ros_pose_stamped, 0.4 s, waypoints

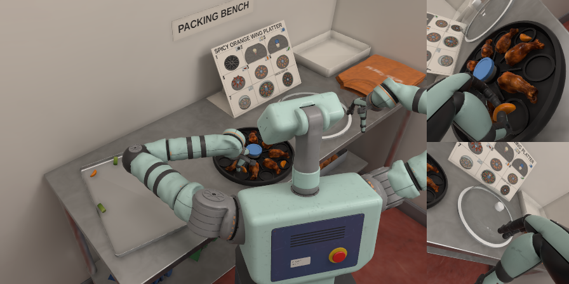R 423 -332 191, 0 0 -100, 100 0 0, 81, tips 13 -10 103, 18 89 104, 3 90 105. L 431 60 34, -7 5 -100, -82 56 9, 2, tips 14 -27 90, 16 -47 91, 6 -38 53. Base. Camera -511 337 1024, 74 -14 -66, -20 -98 -1
right_pose: {position: {x: 0.4230, y: -0.3323, z: 0.1907}, orientation: {x: -0.707, y: -0.707, z: 0.000, w: 0.001}}
right_gripper: {position: 0.0806}
right_thumb: {thumb_x: 0.0126, thumb_y: -0.0103, thumb_z: 0.1033}
right_index: {index_x: 0.0178, index_y: 0.0890, index_z: 0.1043}
right_middle: {middle_x: 0.0034, middle_y: 0.0896, middle_z: 0.1053}
left_pose: {position: {x: 0.4306, y: 0.0601, z: 0.0342}, orientation: {x: 0.465, y: -0.884, z: -0.039, w: 0.018}}
left_gripper: {position: 0.0020}
left_thumb: {thumb_x: 0.0143, thumb_y: -0.0275, thumb_z: 0.0903}
left_index: {index_x: 0.0156, index_y: -0.0466, index_z: 0.0911}
left_middle: {middle_x: 0.0056, middle_y: -0.0376, middle_z: 0.0533}
base: {forward: 0.0000, left: 0.0000, turn_left: 0.000}

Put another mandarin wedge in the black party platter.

right_pose: {position: {x: 0.4231, y: -0.3323, z: 0.1906}, orientation: {x: -0.707, y: -0.707, z: 0.000, w: 0.000}}
left_pose: {position: {x: 0.4309, y: 0.0603, z: 0.0097}, orientation: {x: 0.465, y: -0.884, z: -0.038, w: 0.018}}
left_gripper: {position: 0.0000}
left_thumb: {thumb_x: 0.0148, thumb_y: -0.0300, thumb_z: 0.0893}
left_index: {index_x: 0.0161, index_y: -0.0446, index_z: 0.0906}
